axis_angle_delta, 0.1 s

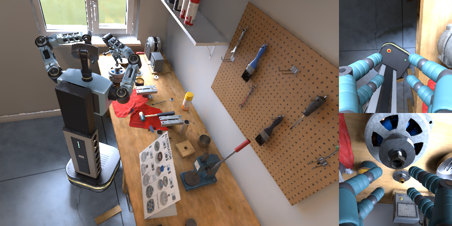R 515 -17 201, 23 -29 -93, 74 67 -3, 36, tips 18 -26 131, 19 26 131, -19 26 131, -19 -26 131. L 398 182 200, 2 2 -100, 51 -86 0, 36, tips 19 26 131, 19 -26 131, -19 -26 131, -19 25 131. Base. Camera -919 -617 1281, 69 3 -72, 24 -95 19

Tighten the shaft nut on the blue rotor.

right position: 0.1 0.5 0.3; rotation: -0.02 0.22 0.97 22.0; gripper: 3.6; thumb: 0.0 0.0 0.0; index: 0.0 0.0 0.0; middle: 0.0 0.0 0.0; ring: 0.0 0.0 0.0
left position: 0.0 0.0 0.0; rotation: 0.99 0.09 -0.04 0.1; gripper: 3.6; index: 0.0 0.0 0.0; middle: 0.0 0.0 0.0; ring: 0.0 -0.1 -0.1
base: 0.0 0.0 0.0
